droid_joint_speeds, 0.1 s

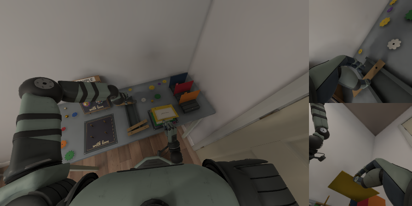R joints -1 29 98 102 -84 -30 -142, 353 -86 112, 94 32 -11, 19 -22 96, 0, tips 13 34 104, 15 43 105, 5 38 52, -8 36 47. L joints 101 22 45 94 38 28 -18, 564 149 43, 1 1 -100, -100 -6 -1, 29, tips 12 -19 105, 20 -60 106, 5 -60 106, -9 -34 55. Torso joints 765. Base. Head -6 57. Camera 122 -7 685, 53 -5 -84, -10 -99 0

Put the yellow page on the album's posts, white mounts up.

[-0.30, -0.35, 0.53, -0.62, 0.03, -0.59, 0.49, 1.00, 0.000, 0.000, 0.000, 0.000, 0.000, 0.000, 0.000, 0.000, 0.000, 0.000, 0.000, 0.000, -0.03, -0.01, -0.01, -0.02, -0.02, 0.01, -0.01, 0.64, 0.000, 0.000, 0.000, 0.000, 0.000, 0.000, 0.000, 0.000, 0.000, 0.000, 0.000, 0.000, 0.010, 0.000, 0.000, 0.00, 0.00, 0.00]
